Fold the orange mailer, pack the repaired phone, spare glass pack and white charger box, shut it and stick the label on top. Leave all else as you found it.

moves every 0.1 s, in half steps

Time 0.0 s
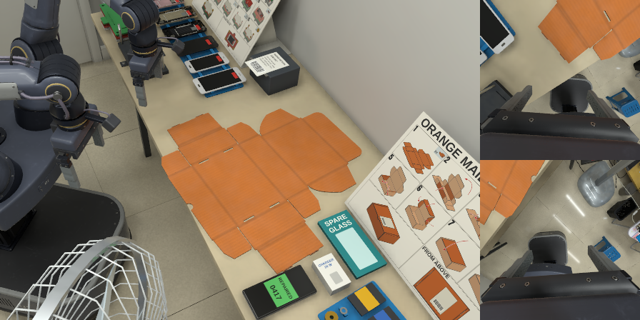C550 R424698411500600500477500403110e347633398 L446717493500600500477500403110e388633540

R498498501 L498498501
R498494501 L498494501
R498480501e500482500 L498480501e500482500
R498462501e500464500 L498464501e500464500
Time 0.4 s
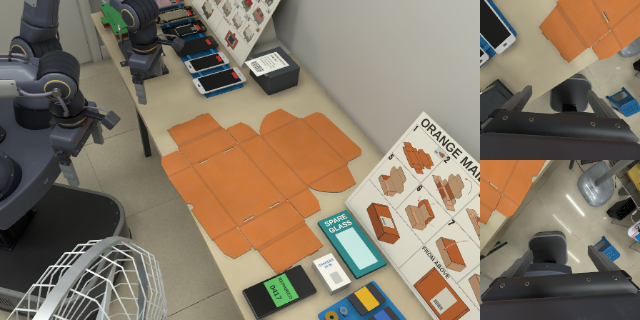C550 R424696411500600500477500403110e347631398 L446715493500600500477500403110e387632540

R498450501e500456500 L498452501e500456500
R498448501e500458500 L498448501e498458501
R498454501e500460500 L498452501e500460500
R498460501e502458499 L498458501e502458499
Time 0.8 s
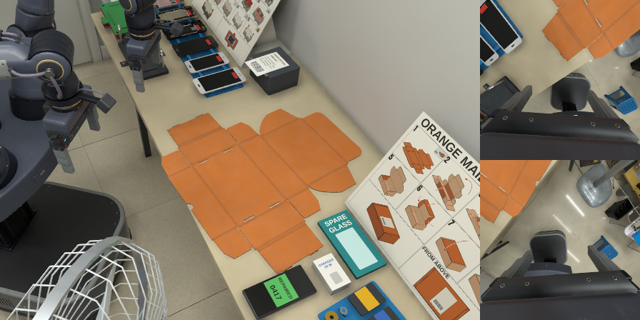C550 R424685411500600500477500403110e347622398 L446703493500600500477500403110e387623540

R498472501e502458499 L498472501e506458498
hold
hold
R498500501
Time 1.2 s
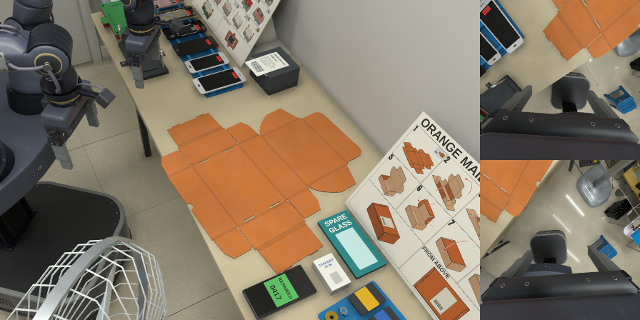C550 R424682411500600500477500403110e347617398 L446701493500600500477500403110e388617539

hold
hold
hold
L497500499500502500500
L492504496503506501500
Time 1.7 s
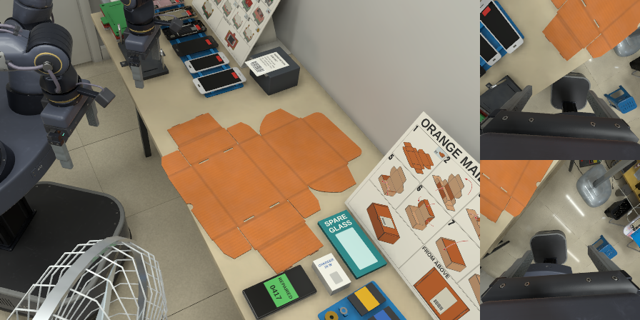C550 R424682411500600500477500403110e347617398 L446701493500600500476500403110e388617540

L487510494507512502500
L484516491510520503500e521506493
L478520486513526506500e530510494
L474526486513530506500e535512492
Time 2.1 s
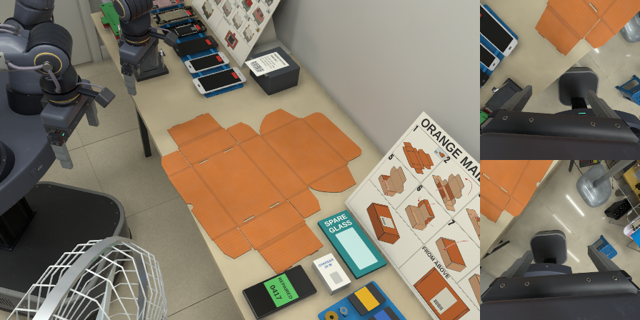C550 R424682411500600500477500403110e347617398 L442705490497600508461507408110e392619538

L471526483513536506500e535514492
L468528481515542507500e544518491
L470526481515544507500e548522492
L469526479513548506500e549526494
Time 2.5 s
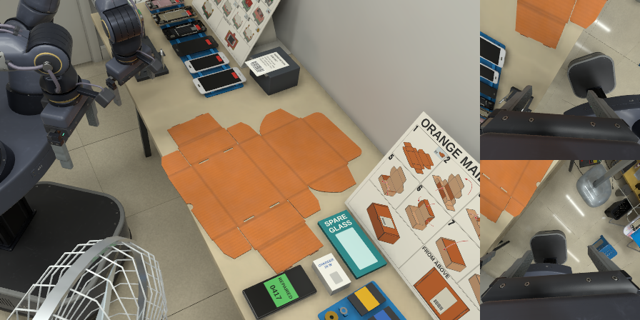C550 R424682411500600500477500403110e347617398 L436711486496598520434513426110e400622536

L471522476510550505500e550528498
L472520474508552504500e555534500
L476514472503550503500e554538503
L478508474501550502500e551540506
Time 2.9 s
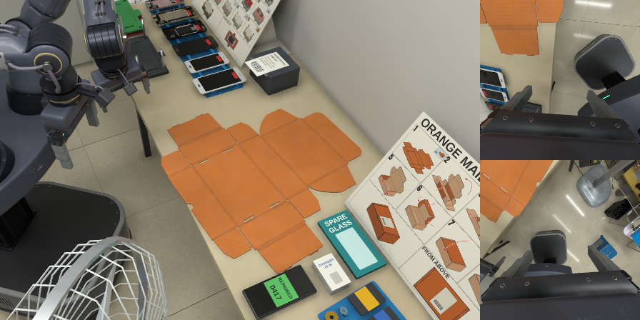C550 R424682411500600500477500403110e347617398 L430715480503597525411514457110e411629536

L481502470497550499500e550544510
L485496469494546496500e548546511
L490490470492542494500e543546515
L492484471487536494500e539544516
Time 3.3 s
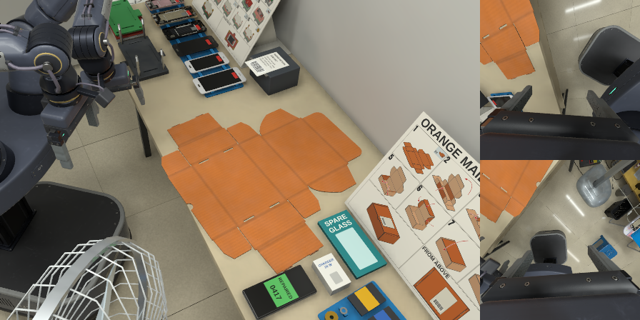C550 R424682411500600500477500403110e347617398 L428714473513598518402515488110e421639539

L495480474487532492500e534542518
L499478477487528492500e529542517
L502478480487522492500e524538515
L503478484487518492500e520532514
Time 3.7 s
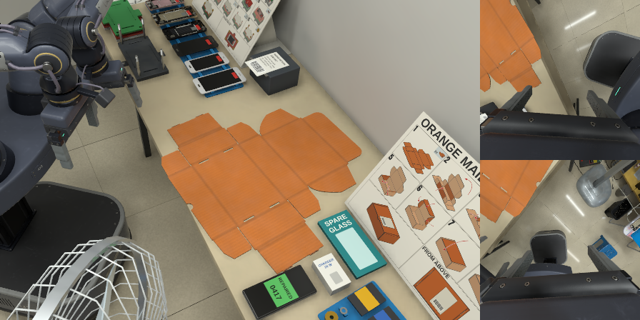C550 R424682411500600500477500403110e347617398 L428709468522598504402521506110e428647542

L502480489489514491500e517528511
L502484493492510494500e511522509
L501488496494506496500e508514506
L499492498e505508502
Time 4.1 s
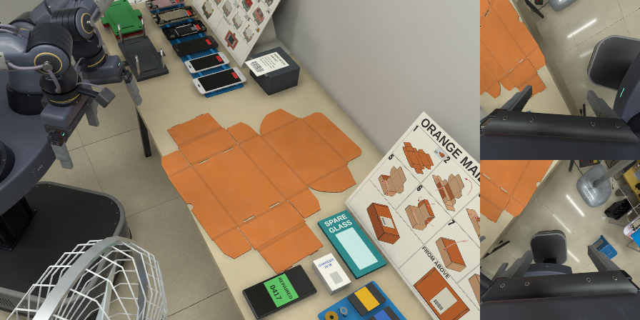C550 R424682411500600500477500403110e347617398 L429707467525597497404526511110e430652545

hold
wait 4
L496498501
hold
hold
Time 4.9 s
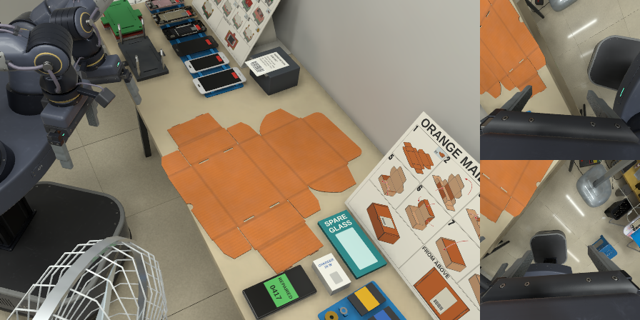C550 R424682411500600500477500403110e347617398 L429706467526597497404526511110e430652545

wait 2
R499502503500498500500
R501506502503492501500
R501512504506486504500
R504518505506482506500e522500507
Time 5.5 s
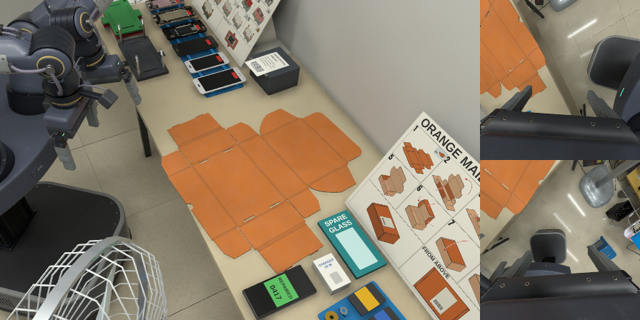C550 R424684411498600502482502402110e348617398 L429706467526597498404526511110e430652545

R506524506506478506500e525498512
R509528508509470508500e530500513
R509532508511466507500e534502514
R511536509513462506500e538502519
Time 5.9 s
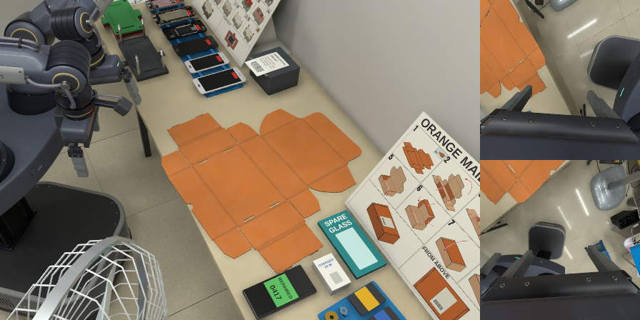C550 R426689412493600507499507400110e354617401 L429706467526597498404526511110e430652545

R513540508515460506500e542502524
R515540506514458504500e543504527
R515540506513456500500e543506532
R516538503512454498500e543506538
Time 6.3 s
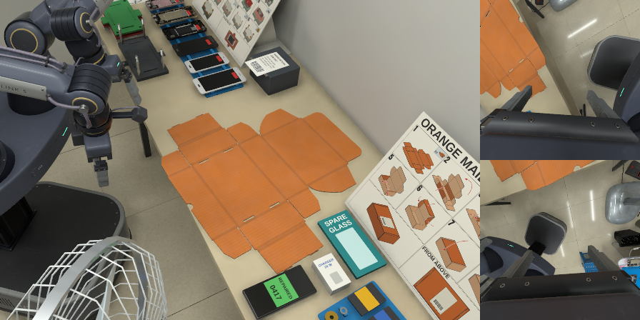C550 R429698414486598514529517406110e363618407 L429706467526597498404526511110e430652545

R517534500509454497500e544506542
R520532497509452495500e543508546
R520530495508452491500e538508550
R521524493505452490500e535510552
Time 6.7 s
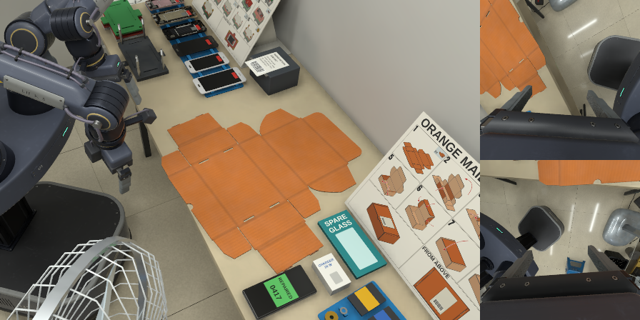C550 R434706414484597516563523426110e372619416 L429706467526597498404526511110e430652545

R522518490502454487500e531510553
R523512488499456485500e527510554
R523506486497456486500e525512555
R523500486495458487500e520512552
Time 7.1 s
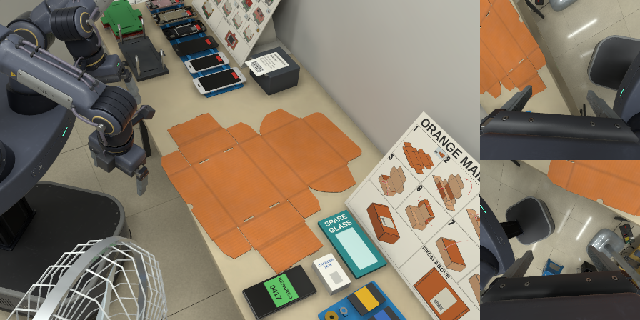C550 R440709411488599511586516452110e378622428 L429706467526597498404526511110e430652545

R523496486495460487500e517512549
R521492487494464487500e513512544
R518490490492470488500e509512539
R516490490492474490500e507510533
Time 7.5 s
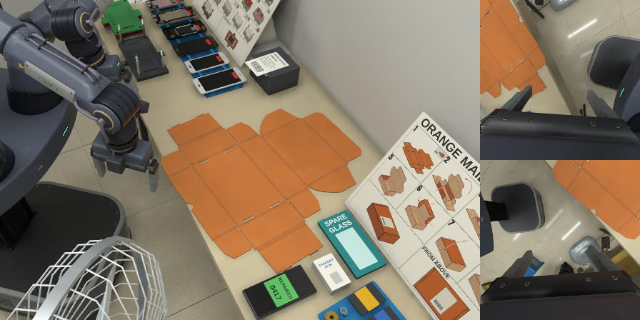C550 R444708409494600505596507473110e380624437 L429706467526597498404526511110e430652545

R512490492493478492500e507508527
R509490495496484493500e505506520
R503494497497490497500e502504512
R502496499
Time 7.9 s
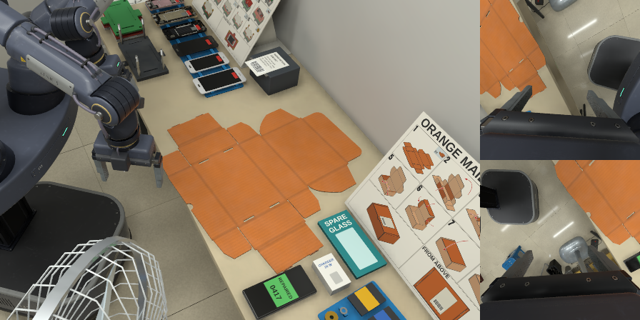C550 R447707407500600500599500488110e381625442 L429706467526597497404526511110e430652545

hold
hold
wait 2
R496498499
hold
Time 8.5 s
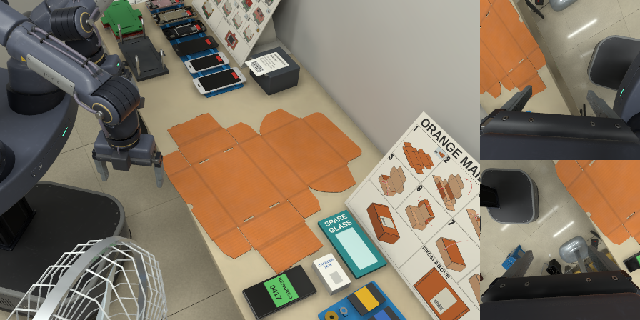C550 R447706407500600500599500488110e381625442 L429706467526597497404526511110e430652545

R496498499
hold
hold
hold
B501497503
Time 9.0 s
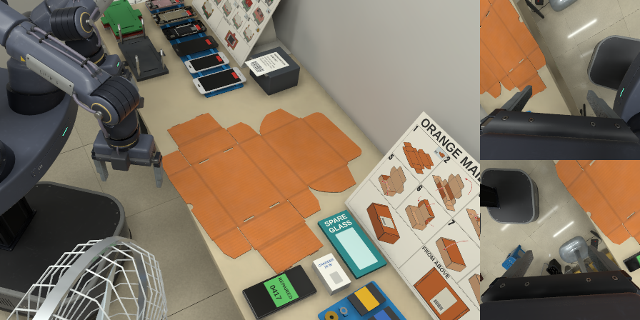C550 R447706407500600500599500489110e381625442 L429706467526597497404526511110e430652545

B504491510
B509482520
B514472531
B518464541
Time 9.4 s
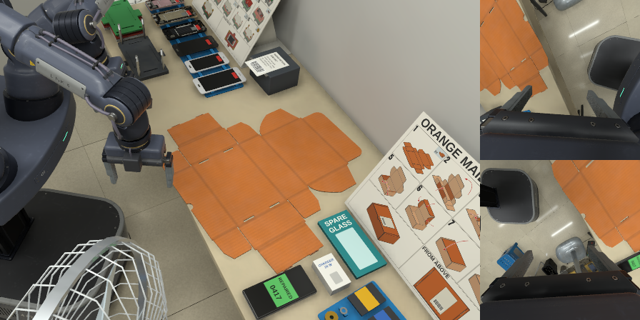C550 R453706406500600500600500494110e385625437 L431706465526597499403526505110e428652542

B521458548
B525451556
B528446562
B530442566
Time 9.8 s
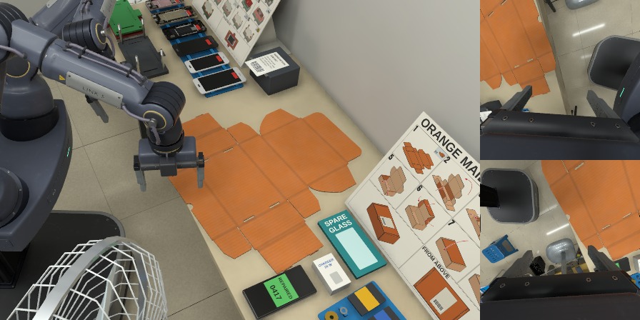C550 R471706403500600500599500513110e397625423 L439706457525597504404526487110e423652534

B531440568
B532439570
B532440570
B531442567
